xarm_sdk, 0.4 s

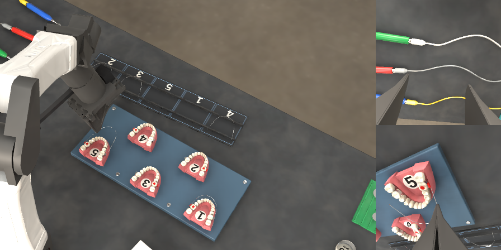R 355 -174 45, 24 -21 -95, 15 97 -18, 0. L 399 293 113, -2 -1 -100, -1 100 -1, 75. Camera 19 -637 931, 44 31 -84, 62 -79 4
right.set_servo_cartesian([354.7, -173.8, 45.2, -169.1, 15.2, 174.1])
right.set_gripper_position(0)
left.set_servo_cartesian([399.2, 292.8, 112.7, -179.5, -1.2, -179.6])
left.set_gripper_position(850)

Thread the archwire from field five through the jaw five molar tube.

right.set_servo_cartesian([356.1, -171.8, 42.9, -170.1, 15.7, 173.8])
left.set_servo_cartesian([399.2, 292.7, 112.6, -179.5, -1.2, -179.6])
